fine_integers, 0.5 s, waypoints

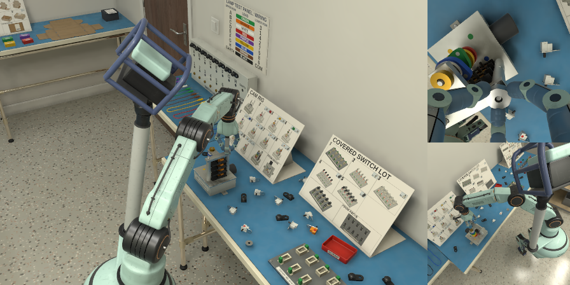R 284 550 186, -1 0 -100, 78 -63 -1, 22, tips 0 -19 146, 16 10 146, -17 9 146. Base. Camera 88 -1042 1284, 7 83 -55, 100 -9 -1
28383,54993,18621,-28281,-13513,134,2175,0,-1879,14577,1578,951,14591,-1716,905,14597,0,0,0

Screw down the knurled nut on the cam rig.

28405,54993,18599,-31389,131,100,722,0,-456,13868,-305,-83,13492,182,-15,13483,-7,6,0
